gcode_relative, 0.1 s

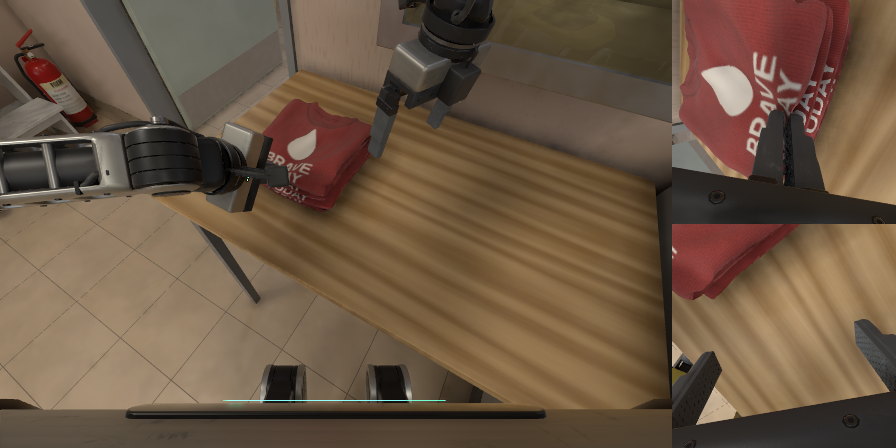R 444 -103 916, 7 12 -99, 60 -80 -6, 110. L 449 101 827, 62 -34 -71, -62 35 -70, 4. Base. Head 0 56. Camera 111 0 1174, 56 0 -83, 0 -100 0

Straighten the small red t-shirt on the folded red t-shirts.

T2 G91 G1 X0.8 Y-0.2 Z0.4 A0.0 B0.0 C0.0 S0.5
